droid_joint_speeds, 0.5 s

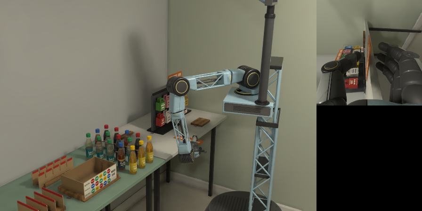R joints -41 86 8 104 -51 84 13, 370 80 806, 2 -99 -10, -1 10 -99, 41, tips 0 -33 176, 30 31 179, 0 31 178, -30 31 178. Torso joints 661. Base. Camera -190 2467 1901, 32 -90 -31, -94 -33 0

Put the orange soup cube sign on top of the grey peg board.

[0.04, 0.01, -0.06, 0.07, -0.06, -0.09, 0.03, 0.73, 0.000, 0.000, 0.000, 0.000, 0.000, 0.000, 0.000, 0.000, 0.000, 0.000, 0.000, 0.000, 0.000, 0.000, 0.000, 0.000]
